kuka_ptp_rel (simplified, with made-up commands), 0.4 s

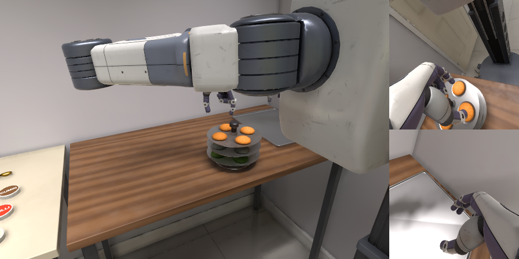R joints 101 39 -122 90 -109 90 -46, 590 -327 155, 0 0 -100, 17 -99 0, 66, tips 15 6 124, 24 87 126, 6 87 125, -10 40 66, -21 39 59. L joints 84 42 -85 108 121 -80 -72, 397 92 228, 0 0 -100, 71 70 0, 40, tips 15 -9 124, 15 -84 125, 6 -43 74, -10 -40 64, -21 -39 59. Torso joints 736. Base. Camera -208 463 484, 83 -38 -42, -43 -90 -3

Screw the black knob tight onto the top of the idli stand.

R: PTP_REL {A1 0.05, A2 0.01, A3 0.03, A4 -0.10, A5 0.06, A6 0.01, A7 -0.15}
R: GRIP(66.1)
L: PTP_REL {A1 1.20, A2 6.18, A3 -0.19, A4 3.74, A5 1.81, A6 -1.40, A7 -1.91}
L: GRIP(39.3)
L: SET_thumb({thumb_x 0.1, thumb_y -0.7, thumb_z 1.0})
L: SET_ring({ring_x 0.0, ring_y 0.0, ring_z 1.1})
SET_torso({t1 -1.0})
